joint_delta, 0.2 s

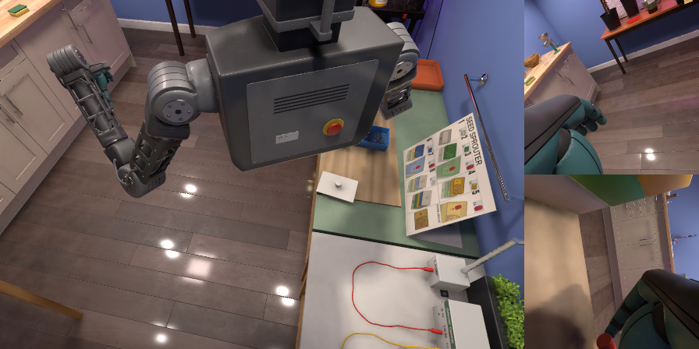R joints 14 31 -3 47 94 -57 -152, 548 -441 800, 66 -4 -75, 7 100 1, 6, tips 15 31 124, 16 60 126, 6 44 70, -10 41 63. L joints 3 26 36 119 43 -98 -9, 438 487 1140, 3 -8 -100, -100 -3 -3, 96, tips 15 24 117, 21 -116 117, 4 -118 119, -13 -118 115. Torso joints 671. Base. Camera -484 203 1775, 57 -15 -81, -27 -96 -2

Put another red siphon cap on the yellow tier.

R457563473653456492717494t500502500i501497499m500500500r500500500 L500500499500499501500500t500500500m500500500r500500500
